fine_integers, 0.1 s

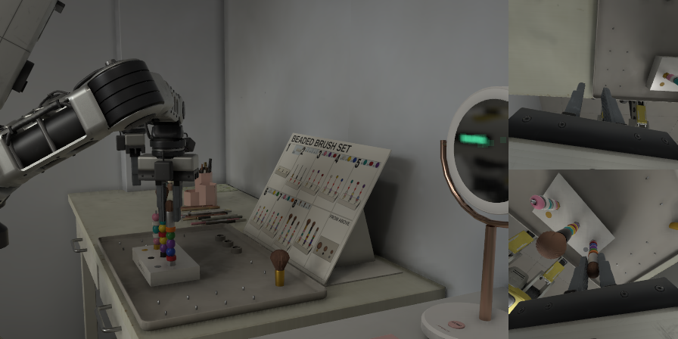R 387 -63 889, 0 0 -100, 91 -42 0, 17. L 353 266 907, 0 0 -100, -7 -100 0, 30. Base. Camera 227 -1116 1147, 30 94 -16, 95 -30 0
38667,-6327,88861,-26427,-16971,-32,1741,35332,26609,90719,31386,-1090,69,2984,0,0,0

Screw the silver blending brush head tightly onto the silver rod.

38662,-6324,88863,-29758,-10062,-35,49,35329,26612,90710,31388,-1092,74,2983,-25,3,-3
